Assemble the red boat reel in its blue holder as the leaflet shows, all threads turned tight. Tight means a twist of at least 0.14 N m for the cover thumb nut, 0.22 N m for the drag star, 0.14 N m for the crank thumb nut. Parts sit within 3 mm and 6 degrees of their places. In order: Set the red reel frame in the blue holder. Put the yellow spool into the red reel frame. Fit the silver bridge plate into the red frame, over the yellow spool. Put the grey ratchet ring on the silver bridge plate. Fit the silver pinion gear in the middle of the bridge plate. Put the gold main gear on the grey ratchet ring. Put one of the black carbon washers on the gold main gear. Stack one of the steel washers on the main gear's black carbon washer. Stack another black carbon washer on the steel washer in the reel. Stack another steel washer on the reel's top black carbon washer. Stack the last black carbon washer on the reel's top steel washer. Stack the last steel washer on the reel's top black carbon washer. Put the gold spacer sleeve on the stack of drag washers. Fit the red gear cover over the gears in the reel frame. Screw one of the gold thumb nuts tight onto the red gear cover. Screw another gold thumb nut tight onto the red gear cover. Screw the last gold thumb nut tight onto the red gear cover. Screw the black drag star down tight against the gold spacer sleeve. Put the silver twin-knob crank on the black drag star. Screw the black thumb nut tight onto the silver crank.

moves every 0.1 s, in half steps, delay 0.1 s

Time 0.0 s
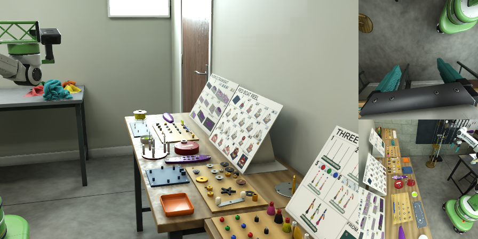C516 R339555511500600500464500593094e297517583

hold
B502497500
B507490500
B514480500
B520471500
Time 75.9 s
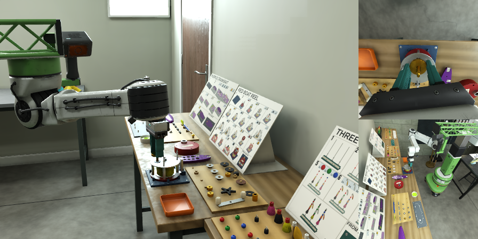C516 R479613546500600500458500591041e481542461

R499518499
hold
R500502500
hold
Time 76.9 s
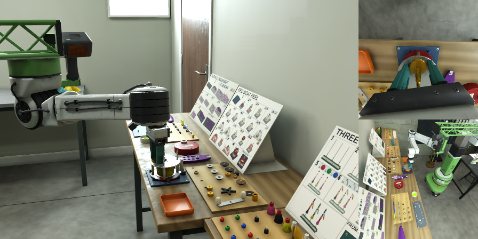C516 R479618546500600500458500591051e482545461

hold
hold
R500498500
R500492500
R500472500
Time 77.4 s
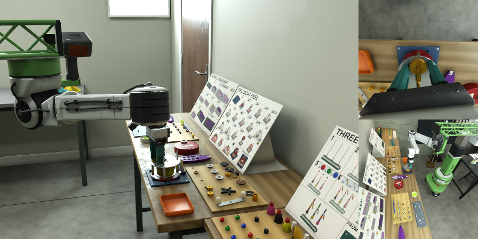C516 R479617546500600500458500591049e482544461

R499446499
R499420499
R504408501
R522424509500494500500e493454507
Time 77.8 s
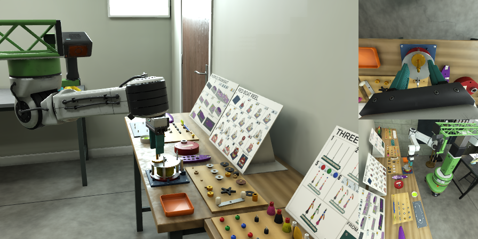C516 R479603546501600500458500591049e480536460

R545450516499488501500e502474518
R575482525499480501500e513502528
R601506532501474501500e520520540
R611526536500470500500
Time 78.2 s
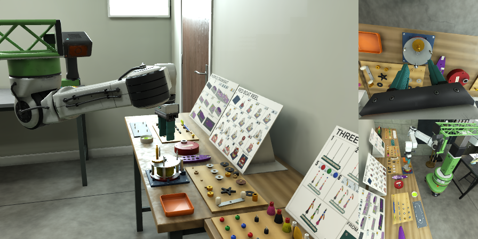C516 R494597551499600500446500584049e482535465

R612534537499470499500
R611544536501472499500
R609548535501472499500e521538563
R608552533500472497500
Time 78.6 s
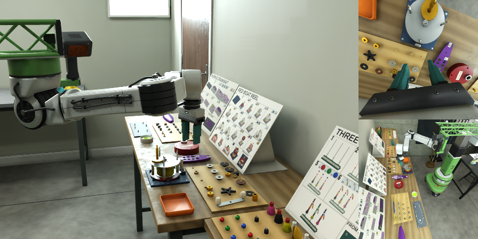C516 R516605558499600500430499572049e487543477

R606554535500472497500
R603560532500474497500
R596560531500474497500e506540582
R575554525500480497500
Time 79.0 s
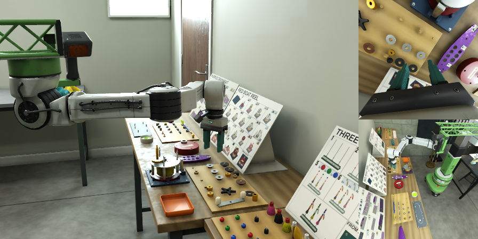C516 R537617565499600500418499557049e489552494

R552544518500486497500
R530530509500492497500
R514520505
R506508503
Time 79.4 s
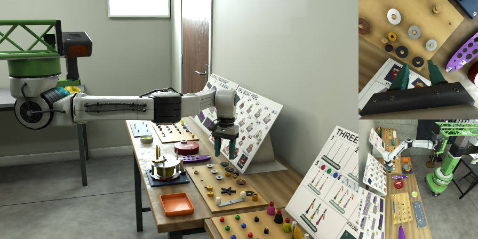C516 R545624567499600500414500551049e489557502

hold
hold
hold
hold
R499518499500500500496
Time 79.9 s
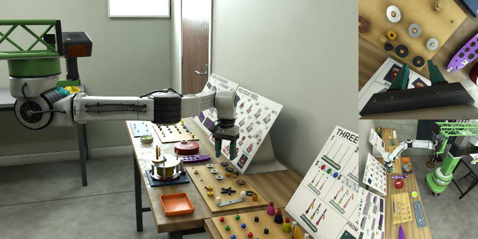C516 R545624568500600500414500551049e489557503

R499534499
R497538500
R499524501
R500512500
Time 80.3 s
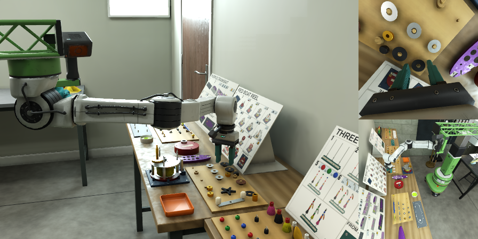C516 R545631568500600500414500551045e489561503

R500504500
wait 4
R500500500500500500460
R500500500500500500460
R500498500500500500460
hold
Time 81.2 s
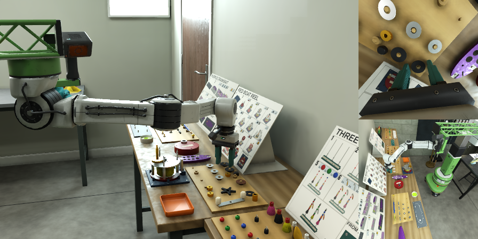C516 R545631568500600500414500551045e489561503

R500498500500500500460
R499500499500500500466
hold
hold
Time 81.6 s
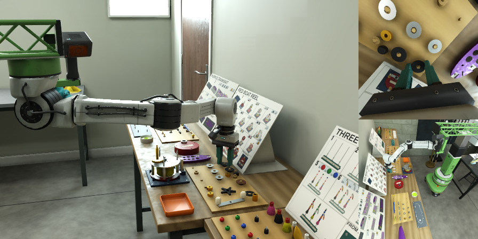C516 R545631568500600500414500551034e489561503

R500488500
R497466500e503476497
R483442495500506500500e502458474
R457428485500514500500
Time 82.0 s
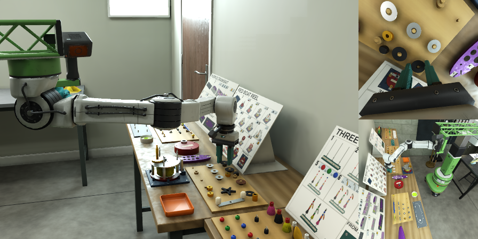C516 R545628568500600500414500551034e489559503

R432426476501520501500
R412434471501526501500
R404444469500528503500e489458420
R398450466499530501500e487458428
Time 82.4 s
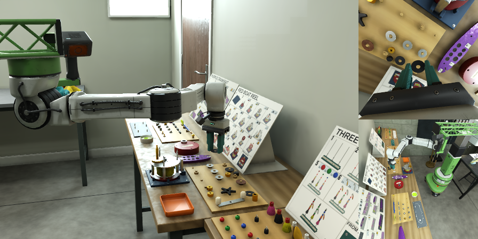C516 R530613563501600501423500564034e488548485

R395456466499532501500e483460430
R392460467500532503500e482464437
R392464464500534503500e479466440
R391468462500534503500e478468444
